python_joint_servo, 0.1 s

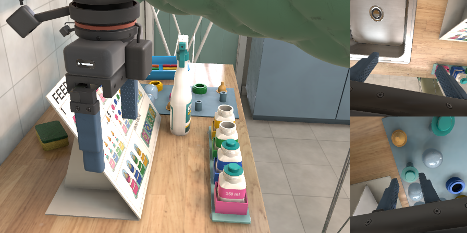R joints 80 24 -96 72 -96 77 -138, 929 -76 1012, 0 0 -100, 12 -99 0, 39. L joints 68 81 -67 116 87 -92 34, 633 526 1207, 0 0 -100, 0 -100 0, 110. Torso joints 884. Base. Camera 492 874 1430, 17 -86 -48, -98 -20 2
right.servo_j([1.396, 0.412, -1.679, 1.253, -1.673, 1.340, -2.404])
right.gripper.move(0.039)
left.servo_j([1.192, 1.412, -1.175, 2.020, 1.521, -1.610, 0.595])
left.gripper.move(0.110)
torso.move(0.884)
base.move(0.000, 0.000, 0.000)

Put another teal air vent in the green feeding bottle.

right.servo_j([1.384, 0.411, -1.684, 1.245, -1.680, 1.327, -2.407])
